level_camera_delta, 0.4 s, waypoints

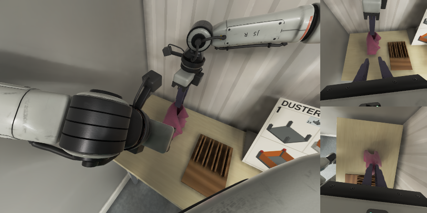R 79 372 381, -10 99 6, 55 0 83, 10. L -6 328 220, 24 82 52, 91 0 -41, 36. Base. Head -22 46. Camera 580, 0 72 69, 100 0 0

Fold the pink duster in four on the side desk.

R457532524501500501497 L500500501500500500500 B500500500 E499500
